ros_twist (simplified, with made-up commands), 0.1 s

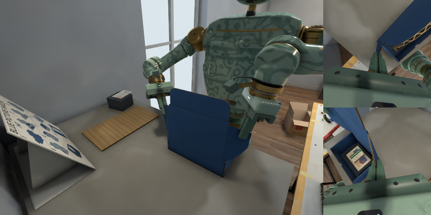R 491 -152 156, 41 58 -71, 83 -56 2, 2. L 502 138 186, 11 -14 -98, -87 -50 -3, 2. Base. Camera 915 194 474, -67 -57 -48, -62 78 -5

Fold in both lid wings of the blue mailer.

right_twist: {linear: {x: -0.025, y: 0.025, z: -0.002}, angular: {x: 0.02, y: -0.05, z: -0.63}}
right_gripper: {position: 0.000}
left_twist: {linear: {x: -0.022, y: -0.014, z: -0.002}, angular: {x: -0.04, y: -0.02, z: 0.68}}
left_gripper: {position: 0.000}
cmd_vel: {linear: {x: 0.000, y: 0.000}, angular: {z: 0.00}}
